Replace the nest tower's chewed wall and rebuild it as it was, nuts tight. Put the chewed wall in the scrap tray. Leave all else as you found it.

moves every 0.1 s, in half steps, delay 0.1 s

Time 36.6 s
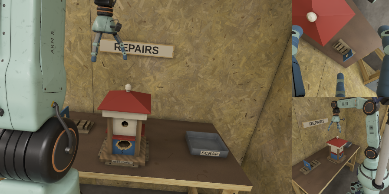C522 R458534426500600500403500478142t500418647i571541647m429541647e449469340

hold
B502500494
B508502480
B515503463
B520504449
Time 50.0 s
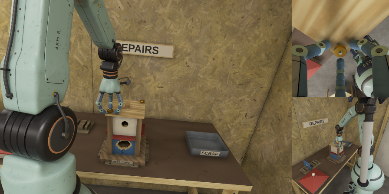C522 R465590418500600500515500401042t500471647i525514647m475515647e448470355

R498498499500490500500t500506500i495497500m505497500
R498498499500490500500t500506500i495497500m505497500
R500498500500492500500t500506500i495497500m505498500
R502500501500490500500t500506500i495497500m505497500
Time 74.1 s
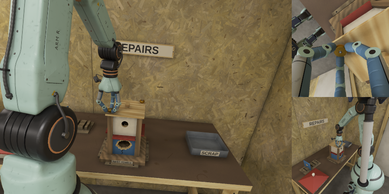C522 R465589418500600500580500559020t500482646i515509646m484509646e447469354

R500500500500390500500
R500500500500390500500
R500498500500392500500
R500500500498392499500
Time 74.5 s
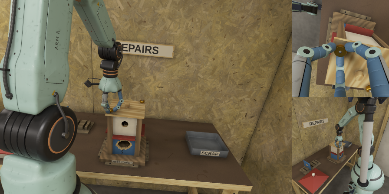C522 R465589418500600500511500599020t500482646i515509646m484509646e447469354

R500500500498392499500i484488491m516493492
R500498500500390500500
R500498500500392500500
R500500500500392500500
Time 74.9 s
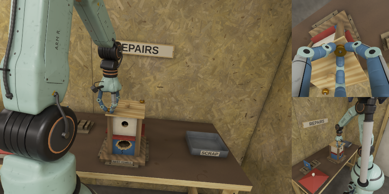C522 R465589418500600500434500575020t500482646i516508647m484509646e447469354

R500500500500392500500
R500498500500392500500
R500498500500392500500
R500500500500392500500
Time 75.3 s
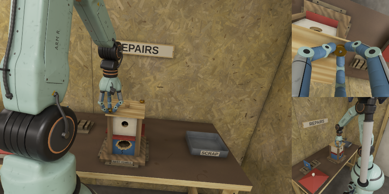C522 R465589418500600500400500503020t500482646i516508647m485509646e447469354

R500500500501392498500
R500498500501390498500
R500498500500398500500
R500500500500438500500
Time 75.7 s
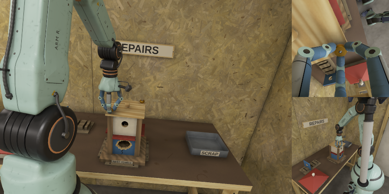C522 R465589418500600500429500429020t500482646i516508647m485509646e447469354

R500500500500480500500
hold
hold
R500498500500488500500t500506498i491495496m507496497
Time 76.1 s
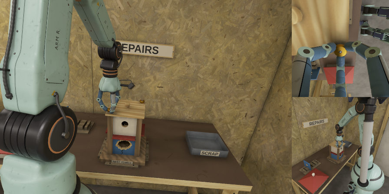C522 R465589418500600500443500418020t500482646i516508647m485509646e447469354

R500498500500486500500t500499500i499500500m500499500
R500500500500526500500t500498500i502501500m498501500
R500500500500574500500t500496500i504502500m497502500
R500500500500596500500t500496500m497502500
